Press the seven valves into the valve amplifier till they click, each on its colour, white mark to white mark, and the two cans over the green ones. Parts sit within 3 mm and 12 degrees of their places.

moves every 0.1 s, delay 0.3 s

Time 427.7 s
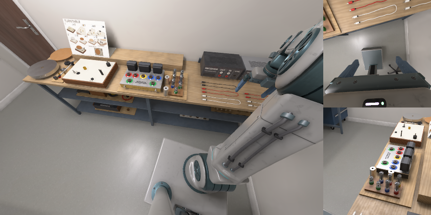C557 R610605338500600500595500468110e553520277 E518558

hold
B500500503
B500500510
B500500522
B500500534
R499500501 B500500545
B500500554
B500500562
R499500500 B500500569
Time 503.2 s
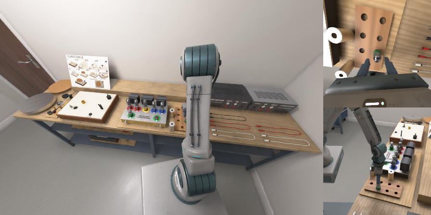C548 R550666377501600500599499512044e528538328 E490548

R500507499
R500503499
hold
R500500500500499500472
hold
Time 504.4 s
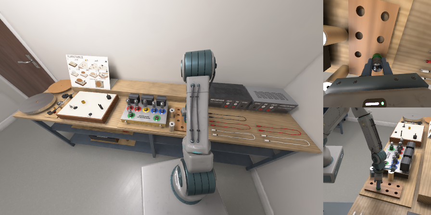C548 R550676377501600500599499514027e529544335 E490548

R498469501500501500500e492484480
R488465501500502500500e488482476
R476467501500503500500e483484475
R461472501500505500500
R452477501500506500500
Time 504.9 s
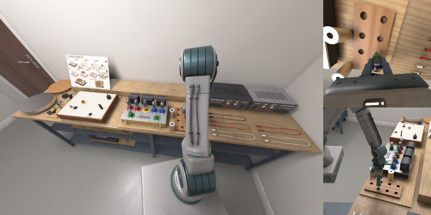C548 R550666378501600500599499513027e527539330 E490548

R447482501500507500500
R446485501500508500500
R445487501500508501500
R444489501500508501500
R445492501500507501500
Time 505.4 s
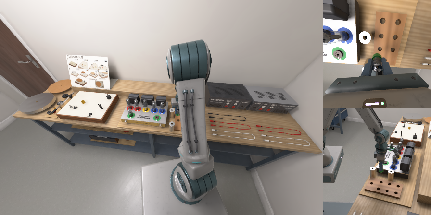C548 R528653378501600500600499503027e517533318 E490548

R447494501500506500500
R454497501500505500500
R463499501500504500500
R475503500
R485505500500501501500
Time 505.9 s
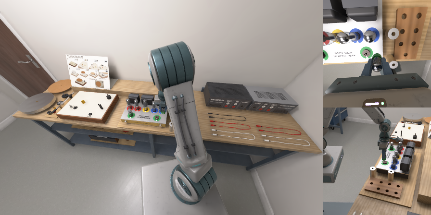C548 R500649378501600500600499490027e506533313 E490548

R493504500
hold
hold
hold
R501506500
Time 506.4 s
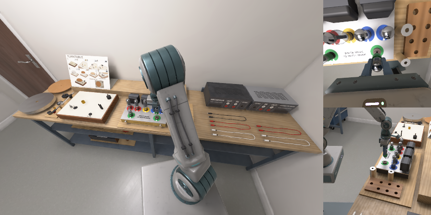C548 R491650379500600500599500487027e500535313 E490548

R501513500
R501518500
R500518500
R500516499
R500514500
R501510500
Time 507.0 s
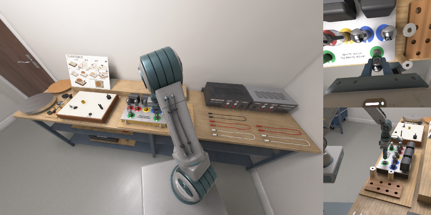C548 R491655379500600500599500487027e499536315 E490548

R501507500
hold
R500502500500500499500
hold
hold
